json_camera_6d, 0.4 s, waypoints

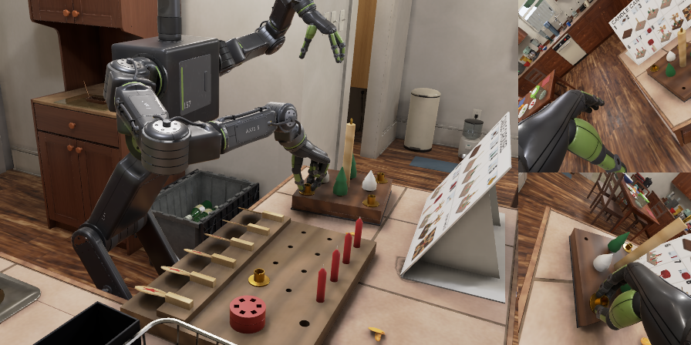R 119 33 1284, -3 93 37, 84 -18 51, 11, tips 15 33 124, 23 58 125, 6 60 125, -10 43 56, -22 42 51. L 188 -355 1566, -3 93 37, -91 -18 37, 96, tips 15 12 123, 21 -106 124, 4 -106 125, -13 -107 122, -28 -104 102. Base. Camera 563, 3 -93 -37
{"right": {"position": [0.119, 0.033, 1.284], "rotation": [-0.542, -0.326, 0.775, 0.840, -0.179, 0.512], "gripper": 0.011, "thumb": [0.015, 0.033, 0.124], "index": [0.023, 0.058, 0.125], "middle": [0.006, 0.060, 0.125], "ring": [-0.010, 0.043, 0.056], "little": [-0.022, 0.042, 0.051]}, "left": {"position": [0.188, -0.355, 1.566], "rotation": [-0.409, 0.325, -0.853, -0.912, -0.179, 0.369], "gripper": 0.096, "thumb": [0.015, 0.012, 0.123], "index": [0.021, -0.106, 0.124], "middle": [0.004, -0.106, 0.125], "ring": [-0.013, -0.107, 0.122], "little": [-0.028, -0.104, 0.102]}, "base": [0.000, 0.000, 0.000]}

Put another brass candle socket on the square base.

{"right": {"position": [0.119, 0.034, 1.284], "rotation": [-0.542, -0.326, 0.775, 0.840, -0.177, 0.513], "gripper": 0.014, "thumb": [0.015, 0.031, 0.124], "index": [0.024, 0.060, 0.125], "middle": [0.006, 0.063, 0.125], "ring": [-0.010, 0.043, 0.056], "little": [-0.021, 0.041, 0.051]}, "left": {"position": [0.188, -0.355, 1.566], "rotation": [-0.409, 0.325, -0.853, -0.912, -0.179, 0.369], "gripper": 0.096, "thumb": [0.015, 0.012, 0.123], "index": [0.021, -0.106, 0.124], "middle": [0.004, -0.106, 0.125], "ring": [-0.013, -0.107, 0.122], "little": [-0.028, -0.104, 0.102]}, "base": [0.000, 0.000, 0.000]}
